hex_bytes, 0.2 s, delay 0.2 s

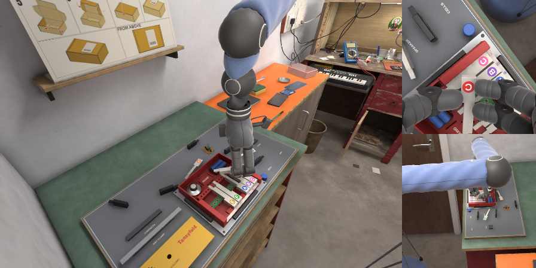R 91 444 415, 6 100 -5, 7 -6 -100, 11, tips 0 -19 158, 15 15 161, -15 15 160. Camera 524, -3 60 80, 100 4 0

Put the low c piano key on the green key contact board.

794A068247A87D5B4FFFF800800800800800800800800800
